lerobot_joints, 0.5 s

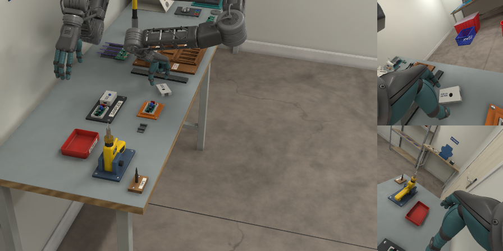R joints 35 5 -11 103 4 -100 12, 609 -184 1038, 0 0 -100, 100 0 0, 96, tips 15 -12 123, 21 106 124, 4 106 125, -13 107 122. L joints 69 14 -100 98 98 -102 -125, 297 27 856, -2 2 -100, 84 -55 -2, 37, tips 15 -11 124, 15 -82 126, 6 -44 74, -10 -40 66. Torso joints 378. Base. Camera 1992 475 1869, -80 -15 -57, -22 98 4
{"right_j1.pos": 34.5, "right_j2.pos": 4.9, "right_j3.pos": -11.2, "right_j4.pos": 103.4, "right_j5.pos": 4.4, "right_j6.pos": -100.0, "right_j7.pos": 12.1, "right_grip.pos": 100, "right_thumb_x.pos": 14.9, "right_thumb_y.pos": -12.0, "right_thumb_z.pos": 123.1, "right_index_x.pos": 21.1, "right_index_y.pos": 105.7, "right_index_z.pos": 124.2, "right_middle_x.pos": 3.9, "right_middle_y.pos": 106.3, "right_middle_z.pos": 125.3, "right_ring_x.pos": -12.6, "right_ring_y.pos": 106.7, "right_ring_z.pos": 121.6, "left_j1.pos": 68.6, "left_j2.pos": 13.6, "left_j3.pos": -99.7, "left_j4.pos": 97.5, "left_j5.pos": 98.0, "left_j6.pos": -101.8, "left_j7.pos": -125.0, "left_grip.pos": 38, "left_thumb_x.pos": 15.0, "left_thumb_y.pos": -11.1, "left_thumb_z.pos": 124.1, "left_index_x.pos": 14.6, "left_index_y.pos": -82.3, "left_index_z.pos": 125.6, "left_middle_x.pos": 6.1, "left_middle_y.pos": -43.6, "left_middle_z.pos": 74.1, "left_ring_x.pos": -9.8, "left_ring_y.pos": -39.8, "left_ring_z.pos": 65.8, "t1.pos": 377.5, "forward.pos": 0.0, "left.pos": 0.0, "turn_left.pos": 0.0}

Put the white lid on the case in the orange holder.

{"right_j1.pos": 34.5, "right_j2.pos": 4.9, "right_j3.pos": -11.1, "right_j4.pos": 103.4, "right_j5.pos": 4.4, "right_j6.pos": -100.0, "right_j7.pos": 12.1, "right_grip.pos": 100, "right_thumb_x.pos": 14.9, "right_thumb_y.pos": -12.0, "right_thumb_z.pos": 123.1, "right_index_x.pos": 21.1, "right_index_y.pos": 105.6, "right_index_z.pos": 124.2, "right_middle_x.pos": 3.9, "right_middle_y.pos": 106.3, "right_middle_z.pos": 125.3, "right_ring_x.pos": -12.6, "right_ring_y.pos": 106.7, "right_ring_z.pos": 121.6, "left_j1.pos": 70.2, "left_j2.pos": 8.8, "left_j3.pos": -105.5, "left_j4.pos": 101.9, "left_j5.pos": 92.2, "left_j6.pos": -104.8, "left_j7.pos": -136.1, "left_grip.pos": 39, "left_thumb_x.pos": 15.0, "left_thumb_y.pos": -10.3, "left_thumb_z.pos": 124.5, "left_index_x.pos": 14.4, "left_index_y.pos": -83.0, "left_index_z.pos": 125.3, "left_middle_x.pos": 6.6, "left_middle_y.pos": -43.5, "left_middle_z.pos": 74.4, "left_ring_x.pos": -9.9, "left_ring_y.pos": -39.8, "left_ring_z.pos": 65.9, "t1.pos": 377.8, "forward.pos": -0.1, "left.pos": 0.0, "turn_left.pos": 0.0}
